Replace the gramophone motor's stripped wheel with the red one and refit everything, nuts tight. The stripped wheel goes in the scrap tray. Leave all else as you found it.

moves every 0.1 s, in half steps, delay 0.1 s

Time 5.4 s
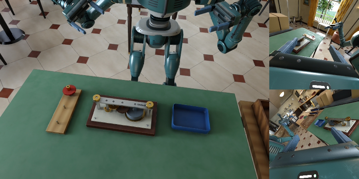C551 R460609429578523442438539432110e431653508 L571599417405516472472498596110e637659461

hold
B502498499
B508493497
B516486495
B524478493
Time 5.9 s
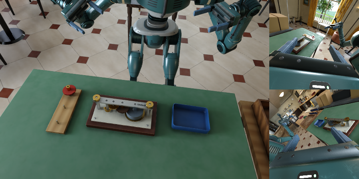C551 R458608428578523441438539432110e430653507 L569599415405516473472498596110e636659459

B530472490
B534469488
B536466488
B537465488
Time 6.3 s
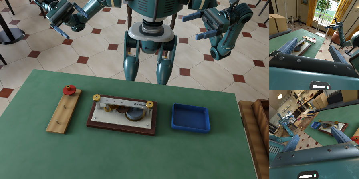C551 R442609418576523439436539434110e419653499 L553599402404516476475498597110e622659446

B536466488
B535468488
B530473490
B524478492
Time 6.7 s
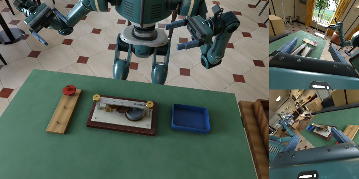C551 R424609407574523437433540437110e403653489 L534599388404516479478498598110e605659429

B517484494
B509491497
hold
hold
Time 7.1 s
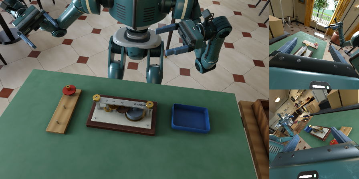C551 R416609403573523436433540438110e395653484 L525599382403516480480498598110e595659420

hold
hold
hold
R501506482516504497460 L498508490486504489460
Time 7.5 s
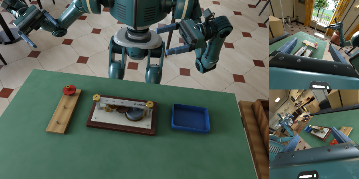C551 R417609404573523436433539438110e395653485 L526599382403516480480498598110e596659420

R504512462536510495460 L495520480469508473460
R511520433560518490460 L493534464450516456460
R517526417572524489460 L490542456440524446460
R515522429562524491460 L492534462448522454460
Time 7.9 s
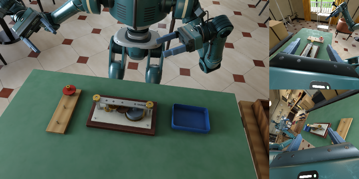C551 R418612393569539439431559459085e387644483 L525604377407533482491528596086e598654416

R512516451542522494466 L495524476465518467464
R515510467530518497500 L497516486475514477500
R517508469528516497500e477428479 L497514486479514479500e493482480
R515508467528516497500e488456462 L497516484479514479500
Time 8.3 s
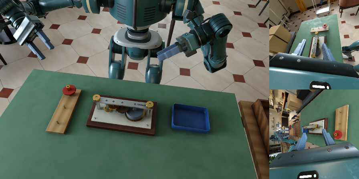C551 R422615383562555445429570490049e376623479 L524609372415550483513551585050e600646409

R515508465528516497500e500492442 L495516484477516477500
R524512461532522497500e514526413 L493520482473522473500
R540516450542530498500e525534387 L493528478467532465500
R550518446548536500500e535520374 L491532472462538459500e509446470
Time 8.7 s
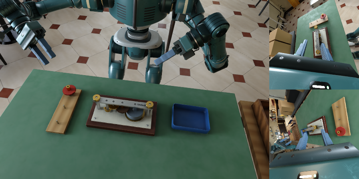C551 R426618376556566450432571517046e376620467 L523613368423562485535561571046e598642405

R562522443554546502500 L491536470460548454500e515430467
R580530445562560503500 L491544470456562444500e508416462
R590540452566570507500 L491550468458576440500e492410458
R593544466563578511500e575462383 L493552468464582441500e484410463
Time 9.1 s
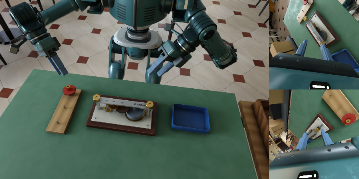C551 R440623364539585465447552567046e386621439 L521622362446583490578555530046e599628397

R591546482557582518500e564432407 L493550474472586443500e475412465
R582548499551584522500e559414424 L497550480480590443500e461414468
R566558507543580524500e562436437 L499558482488588446500e459420474
R551570512533570523500e558468454 L499572484496580454500e457454480
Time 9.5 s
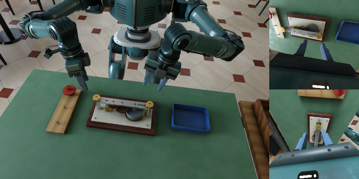C551 R459633361512599489494512599046e401609418 L520633356481598497592517465046e594609390

R534570511521548517500e541492470 L500572490499556468500e463478487
R516558507510524510500e519506487 L500562496499530484500e482496495
R504538504e504512500 L500540498500510496500e500504498
L500518500
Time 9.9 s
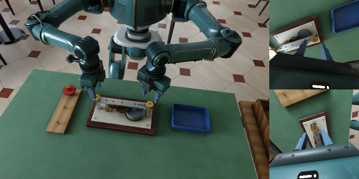C551 R465647362499600500523500597046e410605411 L520647354500600500577500436046e587603387

hold
hold
R500502500 L500502500
R496522500 L500514498
R494540502 L502528496
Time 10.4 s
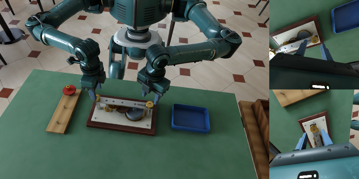C551 R465648362500600500522500597046e410606411 L520648354500600500576500436046e587603387

R494546502 L502538498
R498538500 L502542500
R500522500 L500536500
L500526500
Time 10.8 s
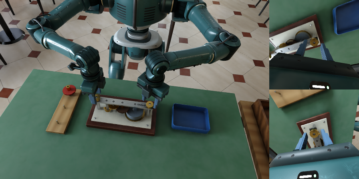C551 R464656363500600500522500597046e409610412 L521655354500600500577500436046e587607387

R500500500 L498512500
hold
L500500500
hold
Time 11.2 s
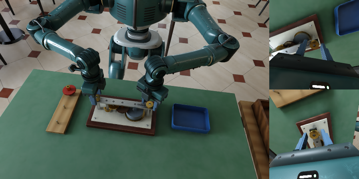C551 R464657363500600500522500597046e409611412 L521659354500600500576500436046e587608387

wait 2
R500500500500500500460 L500500500500500500460
R500500500500500500460 L500500500500500500460
R500500500500500500460 L500500500500500500460
L500500500500500500467
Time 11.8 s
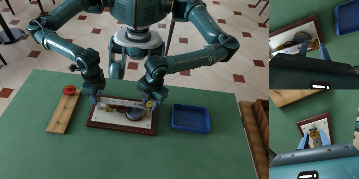C551 R464657363500600500522500597032e409611412 L521659354500600500576500436033e587608387

hold
hold
R500500500500474500500 L498500500500472500500
R500500500500426500500 L498500500500426500500
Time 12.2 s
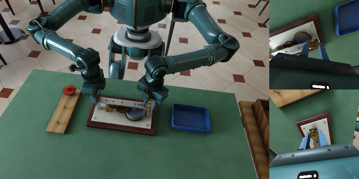C551 R464657363500600500521500598029e409611412 L521659354500600500578500437028e588608387

R500500500500390500500 L500500500500392500500
R500500500500378500500 L500500500500378500500
R500500500500378500500 L500500500500376500500
R500500500500378500500 L500500500500378500500
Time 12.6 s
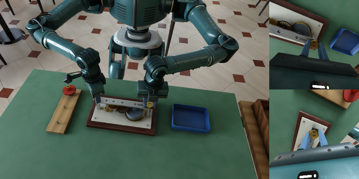C551 R464657363500600500447500585029e408610412 L521659354500600500600500509027e587609387

R500500500502376500500 L500500500500376500500
R500500500502378500500 L500500500500378502500
R500500500500376500500 L500500500500378502500
R500500500500378500500 L500500500500378500500
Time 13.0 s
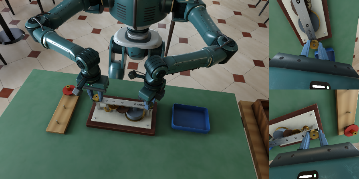C551 R464657363500600500401500512029e408608412 L521659354500600500555500583027e587611387

R500500500500378500500 L500500498500376500500
R500500500500376500500 L500500498500374502500
R500500500500376500500 L500500498500376502500
R500500500500376500500 L500498498500376500500
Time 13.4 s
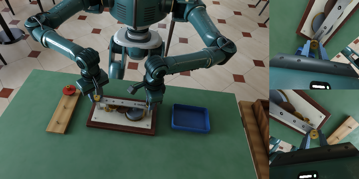C551 R464657363500600500428500430029e408608412 L521659354500600500470500595027e587612388

R500500500500376500500 L500498498500376500500
R500500500500378500500 L500498498500378500500
R500500500500376500500 L500498498500376500500
R500500500500378500500 L500498498500378500500
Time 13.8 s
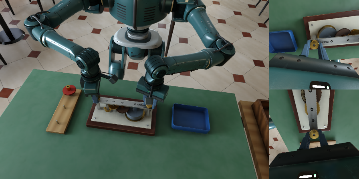C551 R464657363501600500510500400029e408607412 L521659354500600500407500536027e587614388

R500500500500376500500 L500498498500376500500
R500500500500376500500 L502498498500376502500
R500500500500378500500 L502498498500378502500
R500500500500378502500 L500498500500378500500e500500500
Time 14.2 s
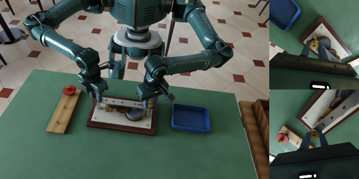C551 R464657363501600500584499445029e408606412 L521658354500600500413500450027e586617388

R500500500500376502500 L500498500500376500500e502490498
R500500500500376500500 L500498500500376502500
R500500500500404500500 L502498500500402502500
R500500500500450500500 L502498500500450500500
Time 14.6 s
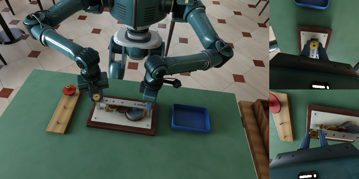C551 R464657363501600500596499529029e408605412 L521658354500600500483500401027e586616388

hold
hold
L502498500500500500500
R500500500500528500510 L502498500500526500512
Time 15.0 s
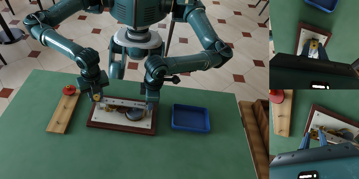C551 R464657363501600500591499541029e408605412 L521658354500600500495500400027e586617388

R500500500500574500500 L502500500500574500500
R500500500500608500500 L502500500500610500500
R500500500500622500500 L500500500500624500500
R500500500500624500500 L500500500500624500500
